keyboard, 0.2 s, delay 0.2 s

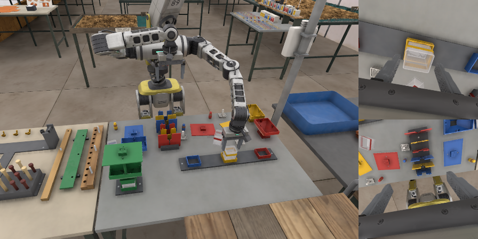R -32 477 949, 0 100 0, -97 0 -23, 110. L 282 762 761, -1 100 0, -99 -1 -16, 70. Base. Camera 1651, 2 61 79, 100 -3 0

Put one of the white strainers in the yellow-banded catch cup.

L> d2 r8 w40 e1 l1
